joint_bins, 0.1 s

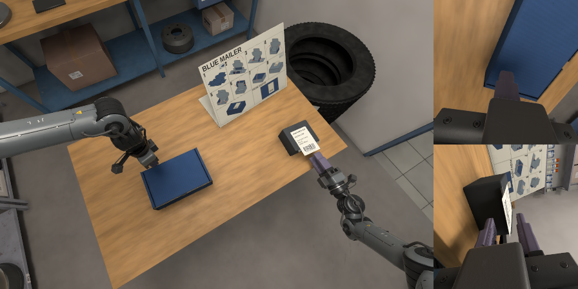R joints 30 45 -108 47 68 19 1, 508 -368 77, 86 51 -9, 7 5 100, 34. L joints 78 52 -106 107 -66 -8 99, 394 260 147, -8 -9 -99, -67 -73 12, 0. Torso joints 618. Base. Camera 215 6 865, 36 4 -93, 11 -99 0

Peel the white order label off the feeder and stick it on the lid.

129 125 129 125 125 129 128 1 128 128 128 128 128 128 128 1 128 128 128 128
